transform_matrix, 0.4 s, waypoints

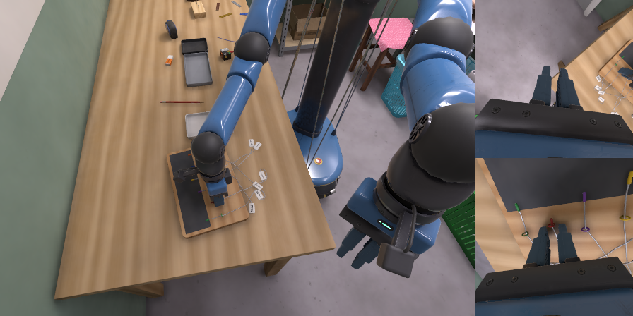R 741 -94 32, 11 11 -99, -68 -72 -15, 18. L 816 216 331, 28 0 -96, -24 -97 -7, 14. Camera 976 100 739, -47 -25 -85, -48 88 0
right matrix: 0.729 -0.676 0.106 0.741 -0.684 -0.721 0.112 -0.094 0.001 -0.154 -0.988 0.032; gripper: 0.018
left matrix: 0.928 -0.242 0.283 0.816 -0.252 -0.968 -0.003 0.216 0.275 -0.068 -0.959 0.331; gripper: 0.014

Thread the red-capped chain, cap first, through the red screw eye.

right matrix: 0.723 -0.679 0.129 0.744 -0.690 -0.719 0.083 -0.098 0.036 -0.149 -0.988 0.034
